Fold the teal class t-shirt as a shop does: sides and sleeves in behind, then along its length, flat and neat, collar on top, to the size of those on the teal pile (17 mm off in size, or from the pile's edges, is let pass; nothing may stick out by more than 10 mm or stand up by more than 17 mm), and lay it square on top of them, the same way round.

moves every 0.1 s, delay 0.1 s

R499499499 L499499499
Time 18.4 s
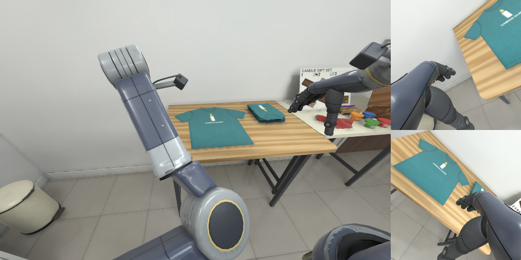C536 R579549332501600500480500598096t515488623i521606624m504606625r487607622l472604602e622550262 L466565345500600500520500402096t515512623i521394624m504394625r487393622l472396602e507562274 E489536

R499497499 L499498499
R499493499e500494500 L499494499e500494500
R499487498e500488500 L499487498e500488500
R499482498e500484500 L500482498e500483500
R499477498e499481502 L500478498e499480501
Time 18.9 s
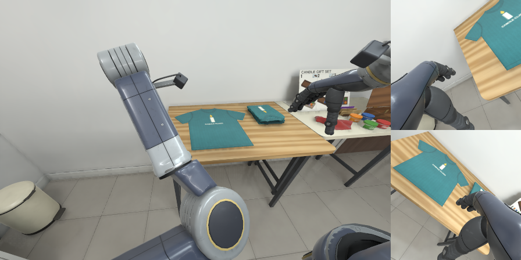C536 R579548331501600500480500598096t515488623i521606624m504606625r487607622l472604602e622551262 L466564345500600500520500402096t515512623i521394624m504394625r487393622l472396602e506562274 E489536

R499478499e499481502 L499479499e499481501
R499483499e500484501 L498482499e499484501
R499483499e501484500 L499483499e500484501
R500481498e501482500 L499481499e500481500
R499478498e500479500 L499478499e500479500
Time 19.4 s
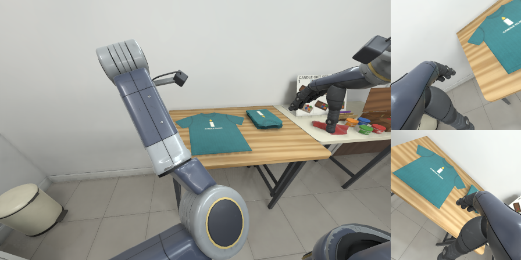C536 R579547332501600500480500598096t515488623i521606624m504606625r487607622l472604602e621549263 L466563345500600500520500402096t515512623i521394624m504394625r487393622l472396602e506561274 E489536

R499479498e500480500 L499479498e500480500
R499479499e500481501 L499480498e500481500
R499479499e500481501 L499480499e500481500
R499481499e500482500 L500481499e500481500
R499482498e500483500 L499482499e500483500
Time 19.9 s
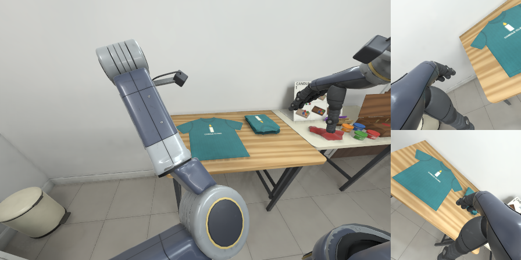C536 R579547332501600500480500598096t515488623i521606624m504606625r487607622l472604602e621549263 L466563345500600500520500402096t515512623i521394624m504394625r487393622l472396602e506560274 E489536

R499482498e500483500 L499482498e500483500
R499482499e500483500 L499483498e500483500
R499483499e500484501 L499483499e500484500
R499482498e500484501 L499482499e500483501
R499482498e500484500 L499483499e501483501
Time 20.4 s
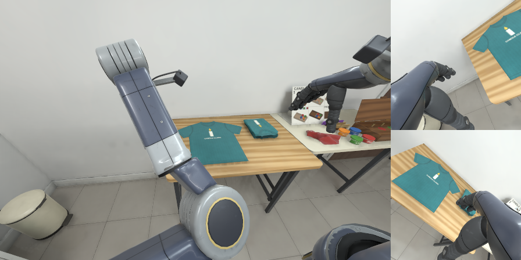C536 R579547332501600500480500598096t515488623i521606624m504606625r487607622l472604602e621550263 L466563345500600500520500402096t515512623i521394624m504394625r487393622l472396602e506561274 E489536

R499483499e500484500 L499483498e500484500
R499485499e500485500 L499484498e500485500
R499488498e501488500 L499488499e501488499
R499494498e501493499 L499495499e502493500
hold
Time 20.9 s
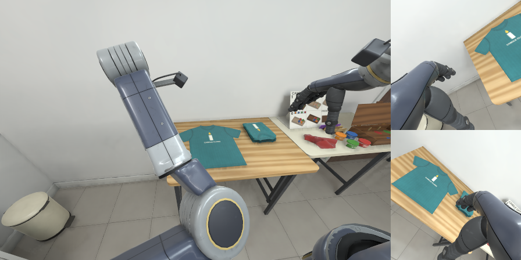C536 R579549331501600500479500598096t515488623i521606624m504606625r487607622l472604602e622550262 L466564345500600500520500402096t515512623i521394624m504394625r487393622l472396602e506562274 E489536

hold
R499498499
hold
hold
Re500508510
Re499516520
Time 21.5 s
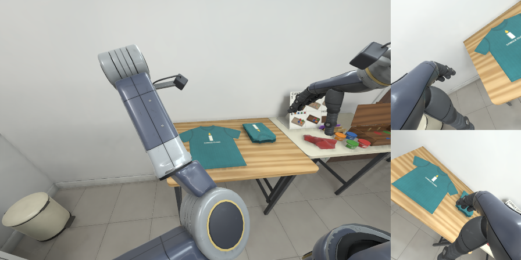C536 R579549331501600500480500598096t515488623i521606624m504606625r487607622l472604602e622550262 L466565345500600500520500402096t515512623i521394624m504394625r487393622l472396602e506562274 E489536

Re497517524
Re496513521
hold
hold
hold
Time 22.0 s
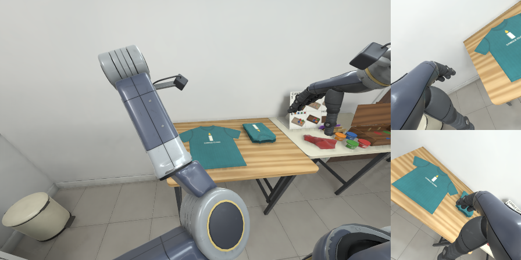C537 R579549331500600500480500598096t515488623i521606624m504606625r487607622l472604602e621557271 L466565345500600500520500402096t515512623i521394624m504394625r487393622l472396602e506562273 E489536

B501500499
B506498493
B513496483
L500500501 B521494474
B528492465
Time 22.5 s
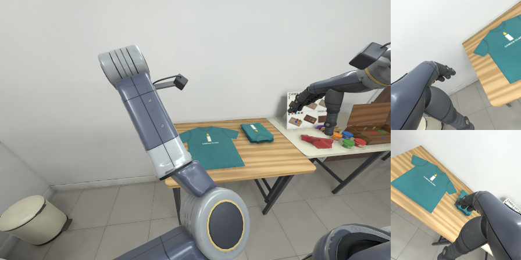C536 R579549332501600500480500598096t515488623i521606624m504606625r487607622l472604602e622557272 L466565345500600500520500402096t515512623i521394624m504394625r487393622l472396602e507562276 E489536

B535489457
B541487449
B546485443
B549484437
B552483433
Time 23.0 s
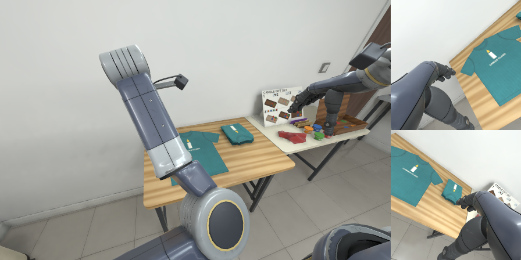C536 R580549332501600500480500598096t515488623i521606624m504606625r487607622l472604602e621557272 L466565345500600500520500402096t515512623i521394624m504394625r487393622l472396602e507562274 E489536

B555482431
B556481429
B556480429
B556481430
B554482432
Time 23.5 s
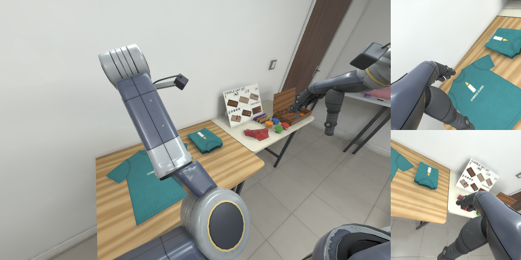C537 R580549331501600500480500598096t515488623i521606624m504606625r487607622l472604602e621557271 L466565345500600500520500402096t515512623i521394624m504394625r487393622l472396602e507562273 E489536

B551483435
B547485440
B542487447
B536488454
B531490461
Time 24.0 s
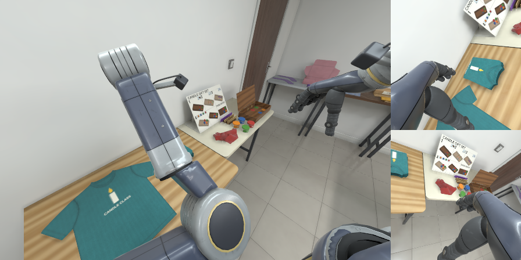C537 R579549331500600500480500598096t515488623i521606624m504606625r487607622l472604602e621557270 L466565344500600499520499402096t515512623i521394624m504394625r487393622l472396602e507562272 E489536

B524493469
B517496479
B509498489
hold
hold
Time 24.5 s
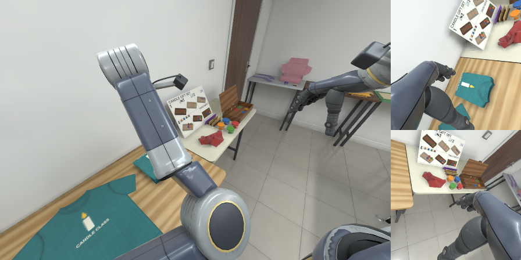C537 R579549331500600500480500598096t515488623i521606624m504606625r487607622l472604602e620557270 L466565344500600499520499402096t515512623i521394624m504394625r487393622l472396602e506562272 E489536

hold
hold
hold
hold
hold
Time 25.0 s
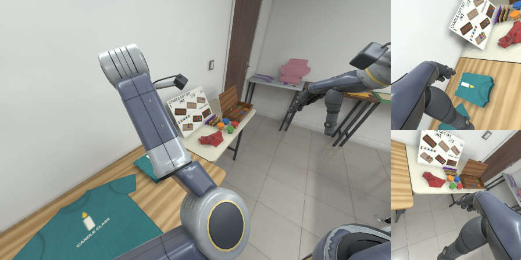C536 R579549332501600500480500598096t515488623i521606624m504606625r487607622l472604602e621557272 L466565345500600500520500402096t515512623i521394624m504394625r487393622l472396602e507562274 E489536

hold
hold
hold
E507503
E529514
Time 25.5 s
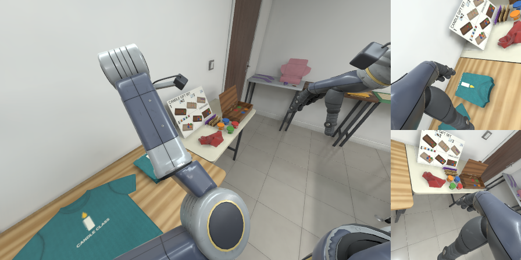C536 R579549331501600500480500598096t515488623i521606624m504606625r487607622l472604602e621557271 L466565345500600500520500402096t515512623i521394624m504394625r487393622l472396602e507562274 E489536

E561529
E593545
E613554
E616556
E600549
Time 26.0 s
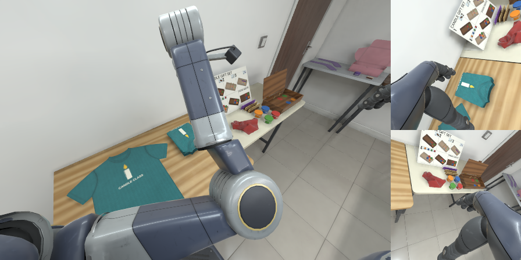C546 R610546300501600500514500599096t515488623i521606624m504606625r487607622l472604602e628553230 L507562351500600500486500401096t515512623i521394624m504394625r487393622l472396602e521558270 E509546

E569534
hold
hold
hold
hold
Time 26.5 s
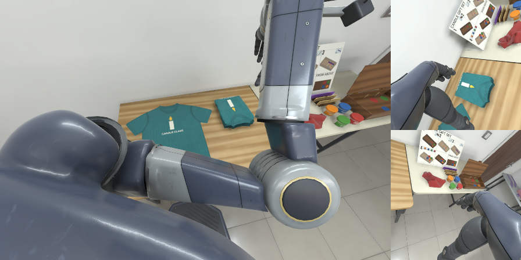C556 R628542259500600500548500587096t515488623i521606624m504606625r487607622l472604602e620550187 L550558343500600500451500413096t515512623i521394624m504394625r487393622l472396602e535555263 E530556

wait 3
L498499500
L498498503501500499500
L498495507503500499500e501504509
L498492511504501498500e501505513
L498490516506502498500e501506516
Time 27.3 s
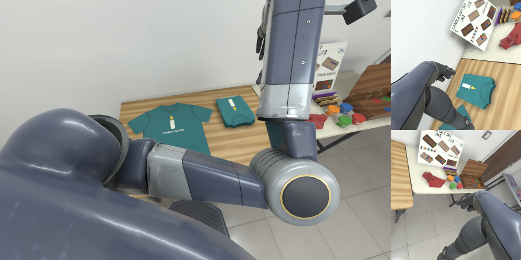C556 R628542259500600500549500587096t515488623i521606624m504606625r487607622l472604602e619550186 L551557345500600502451502413096t515512623i521394624m504394625r487393622l472396602e535556264 E530556

L498486520508502497500e501506521
L497483523509502497500e499509526
L496482525511502498500e498511530
L496482528512503499500e496512533
L495482529513505499500e493515538
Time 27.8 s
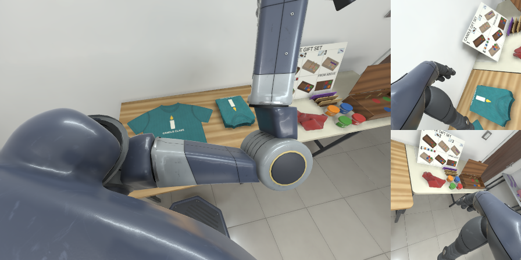C556 R628542259501600500549500587096t515488623i521606624m504606625r487607622l472604602e619550186 L550550357505598517448517416096t515512623i521394624m504394625r487393622l472396602e535560277 E530556

L494482530514506500500e490515540
L494484531514506502500e486516542
L494487531514507504500e482516544
L492492531513508506500e477517545
L491497530512509507500e472518545
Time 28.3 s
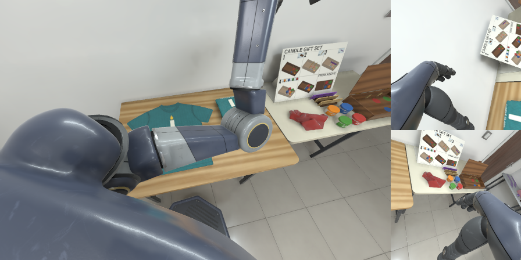C556 R628542259500600500549500587096t515488623i521606624m504606625r487607622l472604602e619550186 L549541373505592539439534428096t515512623i521394624m504394625r487393622l472396602e528568299 E530556

L490504530510509508500e467518543
L488512529508509510500e462519541
L484518528506510511500e459517538
L481526527503510512500e454517535
L477533526500510512500e450516531
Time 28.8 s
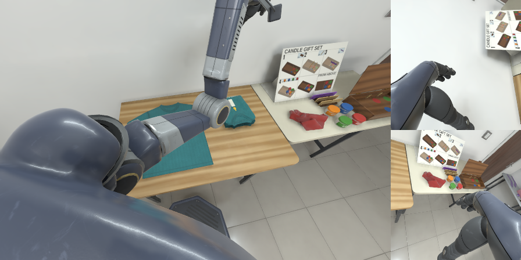C556 R628542258500600500549500587096t515488623i521606624m504606625r487607622l472604602e619550186 L543543390497583556422534446096t515512623i521394624m504394625r487393622l472396602e509578322 E530556

L473540523497509511500e448517525
L469545520495509510500e447516520
L466549517493509509500e447515515
L463551513491508508500e447513510
L460553508489507506500e448512505
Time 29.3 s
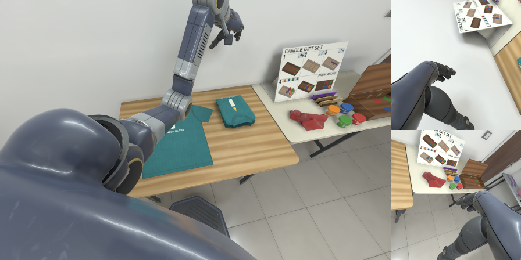C556 R628542258500600500549500587096t515488623i521606624m504606625r487607622l472604602e620550186 L527567404488584553408510462096t515512623i521394624m504394625r487393622l472396602e480586335 E530556

L458553503487507504500e450512500
L459552498486506503500e454511496
L460549494486505501500e457510493
L462546491486504499500e460509490
L464542488487503498500e464508489
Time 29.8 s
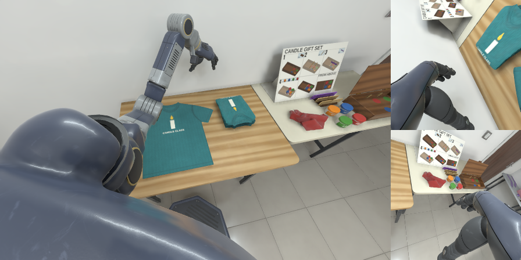C556 R628542258500600500549500587096t515488623i521606624m504606625r487607622l472604602e620550185 L507594405486592536404496472096t515512623i521394624m504394625r487393622l472396602e453593334 E530556

L467537486487502497500e468508487
L471532485488501496500e472507487
L475528485490500495500e476506487
L478524486491500495500e480505488
L482519487492500496500e484503490
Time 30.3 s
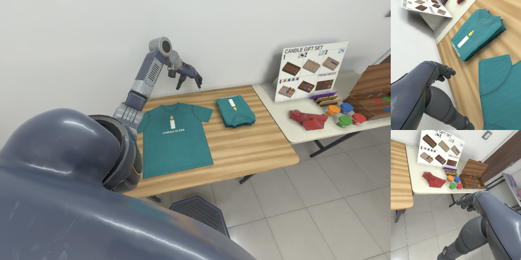C556 R628542258501600500549500587096t515488623i521606624m504606625r487607622l472604602e620550186 L489617396493599512403496478096t515512623i521394624m504394625r487393622l472396602e435598326 E530556

L485514489493500497500e488502492
L489510491495500497500e491502494
L493507493497500498500e494502495
L496504496e497501498
hold
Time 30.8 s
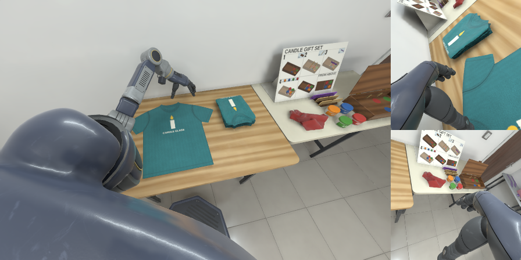C556 R628542258501600500549500587096t515488623i521606624m504606625r487607622l472604602e620550186 L482625390500600500402500478096t515512623i521394624m504394625r487393622l472396602e429600321 E530556

hold
hold
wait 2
L499499498
hold
L499499499
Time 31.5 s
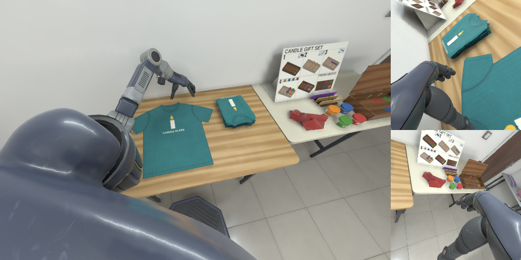C556 R628542258501600500549500587096t515488623i521606624m504606625r487607622l472604602e620550186 L481625390500600500402500478096t515512623i521394624m504394625r487393622l472396602e428600321 E530556

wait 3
R499501501500499500500
R498503506500496500500
R497506513500493500500
R495509519499490501500
R493513526499487501500
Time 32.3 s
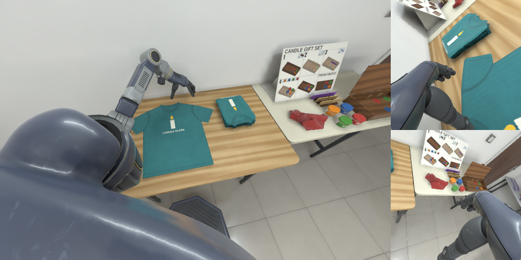C556 R627543262500600500544500590096t515488623i521606624m504606625r487607622l472604602e621551188 L481625390500600500402500478096t515512623i521394624m504394625r487393622l472396602e428600321 E530556

R490517533499484501500
R486520538499480501500
R480523543500477501500
R473526546500475501500
R467530549499474501500
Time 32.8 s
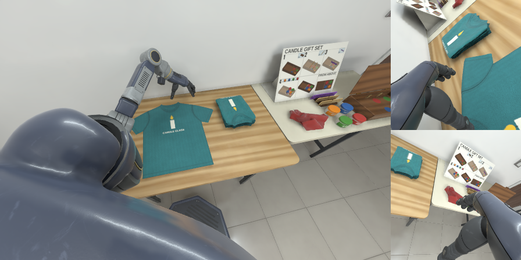C556 R621554281499600497511503599096t515488623i521606624m504606625r487607622l472604602e626557204 L481625390500600500402500478096t515512623i521394624m504394625r487393622l472396602e428600321 E530556

R459533550499472500500
R450536550500470500500
R442538547500469501500
R435540542501468501500
R429541536501467501500
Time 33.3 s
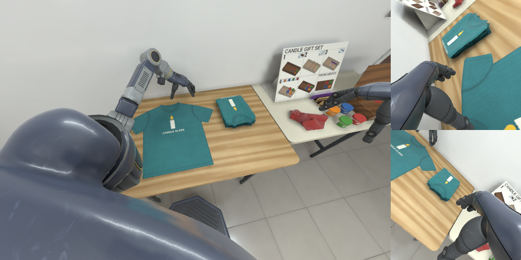C556 R596573308500600494456506590096t515488623i521606624m504606625r487607622l472604602e625568231 L481625390500600500402500478096t515512623i521394624m504394625r487393622l472396602e428600321 E530556

R424542528501468501500
R420543520501468501500
R419542511502469501500
R421541502502470501500e469519534
R425539494502472501500e469516529
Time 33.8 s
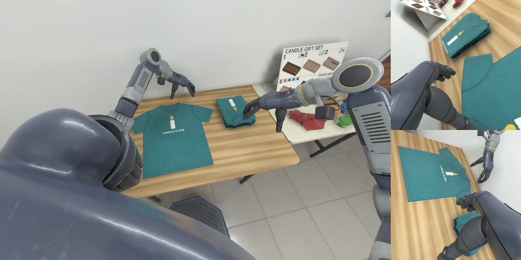C556 R558595322502600495415504552096t515488623i521606624m504606625r487607622l472604602e610581257 L481625390500600500402500478096t515512623i521394624m504394625r487393622l472396602e428600320 E530556

R430536488502474502500
R436533483501476502500
R444529480501479502500
R452525479502482502500
R462521479501484502500e480508509
